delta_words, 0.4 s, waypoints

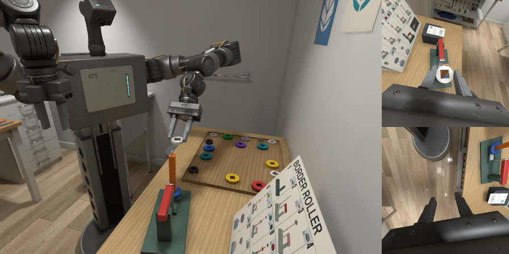R -363 224 527, 0 100 0, 100 0 -7, 45. L -40 306 627, -24 69 -69, -95 0 33, 40. Camera 1377, 0 40 92, 100 -1 0

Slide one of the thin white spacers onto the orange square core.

R right 0 L left 16 down 9 near 31 tipaway 0 close 10
